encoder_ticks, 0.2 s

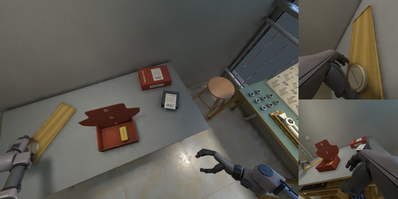R joints -45 63 116 141 -29 -39, 234 -252 192, -15 85 -50, 99 17 0, 45, tips 15 17 124, 23 77 125, 5 76 125, -13 77 121, -35 78 110. L joints -6 44 52 30 -19 -2, 320 752 45, -10 36 -93, -96 -26 0, 96, tips 15 8 124, 26 -102 125, 5 -104 126, -16 -104 122, -39 -101 104. Torso joints 592. Base. Head 0 63. Camera 223 0 905, 45 0 -89, 0 -100 0
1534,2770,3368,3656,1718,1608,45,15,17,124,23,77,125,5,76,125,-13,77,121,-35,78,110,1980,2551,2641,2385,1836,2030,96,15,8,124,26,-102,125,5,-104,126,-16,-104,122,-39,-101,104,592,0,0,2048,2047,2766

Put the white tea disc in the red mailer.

1535,2769,3368,3653,1718,1610,45,15,17,124,23,78,125,5,76,125,-13,77,121,-34,78,110,2030,2527,2568,2430,1861,1939,85,15,1,125,25,-96,126,5,-100,126,-16,-100,122,-39,-100,105,592,0,0,2048,2048,2766
